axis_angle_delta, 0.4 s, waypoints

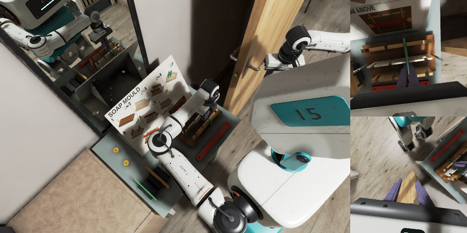R 305 -295 1086, 0 0 -100, 70 71 0, 48. L 430 -39 903, 0 0 -100, 19 -98 0, 4. Base. Camera 114 339 1856, 39 -25 -89, -62 -78 -5

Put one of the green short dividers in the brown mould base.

left position: 0.0 0.0 -0.2; rotation: -0.61 0.79 -0.01 0.3; gripper: 2.6
base: 0.0 0.0 0.0
